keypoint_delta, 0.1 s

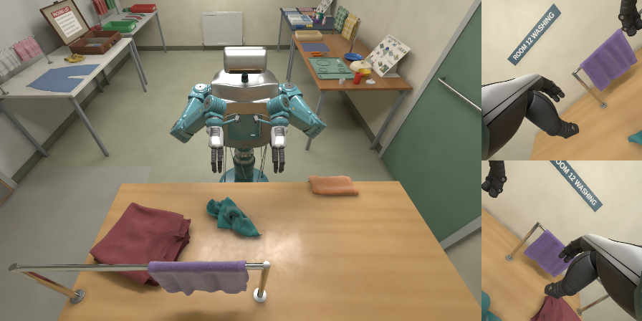R -84 591 551, 0 93 -38, 1 -38 -93, 63, tips 15 8 125, 22 86 126, 4 86 125. L 126 591 551, 1 93 -37, -1 37 93, 63, tips 15 -8 124, 21 -86 125, 4 -86 125. Base. Camera 1793, 0 72 70, 100 1 0

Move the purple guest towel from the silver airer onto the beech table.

R501500501500501503500498495t500500500i500500500m500500500 L501500501500502503500498495i500500500m500500500 B510492500
